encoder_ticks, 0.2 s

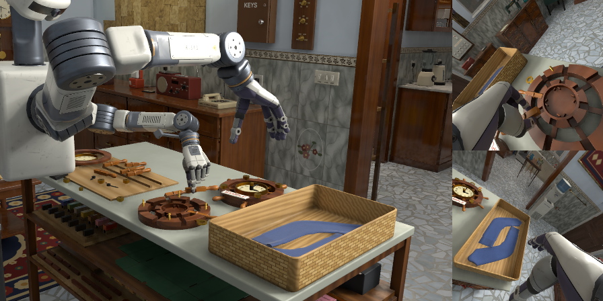R joints 27 119 -17 116 107 -53 18, 435 -449 353, 0 0 -100, 100 0 0, 96, tips 15 -12 123, 21 106 124, 4 106 125, -13 107 122, -28 104 102. L joints 64 24 -71 84 94 -68 -52, 524 -13 82, 2 -3 -100, 21 98 -2, 3, tips 15 -33 124, 16 -57 126, 6 -45 62, -10 -42 56, -22 -42 51. Torso joints 713. Base. Camera -231 -1323 599, 54 80 -25, 83 -55 3
2350,3401,1849,3364,3267,1440,2256,96,15,-12,123,21,106,124,4,106,125,-13,107,122,-28,104,102,2774,2316,1239,2999,3116,1274,1457,3,15,-33,124,16,-57,126,6,-45,62,-10,-42,56,-22,-42,51,713,0,0,2048

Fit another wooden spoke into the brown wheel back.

2351,3401,1850,3366,3267,1440,2258,96,15,-12,123,21,106,124,4,106,125,-13,107,122,-28,104,102,2769,2282,1232,2969,3106,1278,1437,0,16,-44,121,18,-46,121,6,-45,62,-11,-42,57,-22,-42,50,713,0,0,2048
